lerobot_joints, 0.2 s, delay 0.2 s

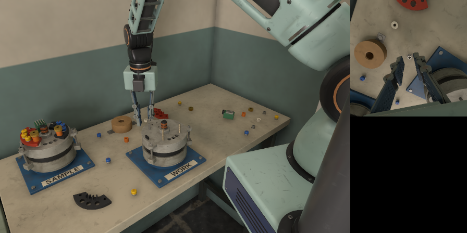R joints -40 51 -21 90 24 43 30, 527 234 59, 0 0 -100, -36 -93 0, 25. Torso joints 376. Base. Camera -203 349 513, 82 -25 -52, -29 -96 0
{"j1.pos": -39.9, "j2.pos": 51.3, "j3.pos": -21.1, "j4.pos": 89.8, "j5.pos": 23.7, "j6.pos": 43.4, "j7.pos": 29.9, "grip.pos": 18, "t1.pos": 376.4, "forward.pos": 0.0, "left.pos": 0.0, "turn_left.pos": 0.0}

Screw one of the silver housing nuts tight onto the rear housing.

{"j1.pos": -39.5, "j2.pos": 52.6, "j3.pos": -19.9, "j4.pos": 90.6, "j5.pos": 23.8, "j6.pos": 41.1, "j7.pos": 28.2, "grip.pos": 18, "t1.pos": 376.4, "forward.pos": -0.1, "left.pos": 0.0, "turn_left.pos": 0.0}
